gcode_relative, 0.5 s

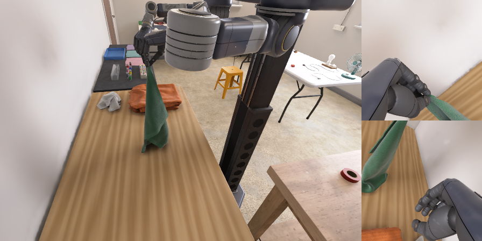R 413 -351 1192, 5 8 -100, 50 86 9, 13, tips 15 33 125, 21 61 126, 4 61 125, -12 62 121, -28 64 109. L 419 10 1274, 35 -7 -93, -92 17 -36, 0, tips 16 -39 124, 21 -49 125, 4 -46 125, -13 -47 122, -27 -49 109. Base. Camera 448 661 1507, -19 -76 -62, -98 22 4

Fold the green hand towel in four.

T1 G91 G1 X-0.2 Y0.3 Z0.1 A0.0 B0.0 C0.0 S13.7
T2 G91 G1 X0.5 Y71.5 Z-61.9 A1.2 B4.4 C-0.1 S0.1
